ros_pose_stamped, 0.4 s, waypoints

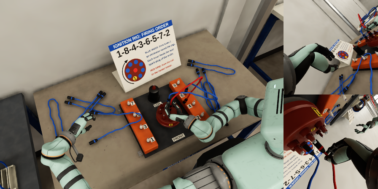R 430 112 190, 96 -27 -1, 27 96 -7, 4, tips 15 32 104, 20 49 106, 5 48 105. L 471 487 258, 36 -48 -80, -51 61 -60, 22, tips 12 -22 104, 20 -56 105, 6 -57 105. Base. Camera 5 449 1052, 52 -23 -83, -44 -90 -3
right_pose: {position: {x: 0.4304, y: 0.1116, z: 0.1903}, orientation: {x: 0.072, y: 0.708, z: -0.119, w: 0.692}}
right_gripper: {position: 0.0039}
right_thumb: {thumb_x: 0.0146, thumb_y: 0.0321, thumb_z: 0.1040}
right_index: {index_x: 0.0204, index_y: 0.0492, index_z: 0.1056}
right_middle: {middle_x: 0.0054, middle_y: 0.0481, middle_z: 0.1051}
left_pose: {position: {x: 0.4708, y: 0.4872, z: 0.2575}, orientation: {x: -0.319, y: 0.893, z: -0.304, w: 0.093}}
left_gripper: {position: 0.0222}
left_thumb: {thumb_x: 0.0123, thumb_y: -0.0217, thumb_z: 0.1041}
left_index: {index_x: 0.0200, index_y: -0.0562, index_z: 0.1053}
left_middle: {middle_x: 0.0057, middle_y: -0.0567, middle_z: 0.1054}
base: {forward: 0.0000, left: 0.0000, turn_left: 0.000}

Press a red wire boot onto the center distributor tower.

right_pose: {position: {x: 0.4307, y: 0.1142, z: 0.1803}, orientation: {x: 0.067, y: 0.710, z: -0.124, w: 0.690}}
right_gripper: {position: 0.0000}
right_thumb: {thumb_x: 0.0146, thumb_y: 0.0481, thumb_z: 0.0978}
right_index: {index_x: 0.0183, index_y: 0.0403, index_z: 0.1020}
right_middle: {middle_x: 0.0048, middle_y: 0.0404, middle_z: 0.1010}
left_pose: {position: {x: 0.4706, y: 0.4867, z: 0.2577}, orientation: {x: -0.319, y: 0.891, z: -0.310, w: 0.091}}
left_gripper: {position: 0.0228}
left_thumb: {thumb_x: 0.0121, thumb_y: -0.0215, thumb_z: 0.1041}
left_index: {index_x: 0.0199, index_y: -0.0569, index_z: 0.1047}
left_middle: {middle_x: 0.0058, middle_y: -0.0569, middle_z: 0.1047}
base: {forward: 0.0000, left: -0.0003, turn_left: 0.000}
